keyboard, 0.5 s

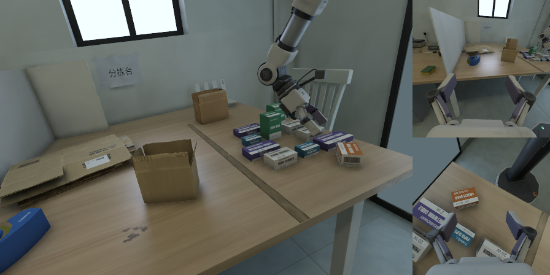R 301 250 580, 51 74 -43, -57 -8 -82, 96. L -322 112 -190, -21 7 98, 98 0 21, 96. Camera 369, -5 38 93, 99 13 0

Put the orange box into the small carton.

R> d34 f14 w16 i6 q13 j3
